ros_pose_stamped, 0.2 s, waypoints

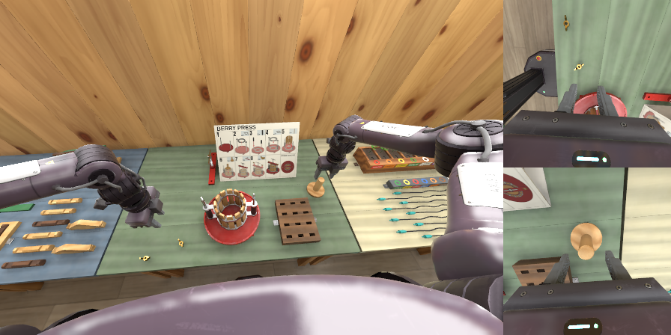R 547 -391 134, 0 0 -100, -3 -100 0, 62. L 377 284 221, 1 0 -100, 100 -3 1, 34. Base. Camera 132 -8 776, 61 -6 -79, -10 -99 0
right_pose: {position: {x: 0.5469, y: -0.3905, z: 0.1337}, orientation: {x: 1.000, y: -0.013, z: -0.001, w: 0.001}}
right_gripper: {position: 0.0624}
left_pose: {position: {x: 0.3773, y: 0.2837, z: 0.2208}, orientation: {x: 0.718, y: 0.696, z: 0.001, w: 0.003}}
left_gripper: {position: 0.0345}
base: {forward: 0.0000, left: 0.0000, turn_left: 0.000}

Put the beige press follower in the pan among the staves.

right_pose: {position: {x: 0.5463, y: -0.3890, z: 0.1193}, orientation: {x: 1.000, y: -0.013, z: -0.001, w: 0.001}}
left_pose: {position: {x: 0.3773, y: 0.2839, z: 0.2208}, orientation: {x: 0.718, y: 0.696, z: 0.000, w: 0.004}}
base: {forward: -0.0001, left: 0.0000, turn_left: 0.000}
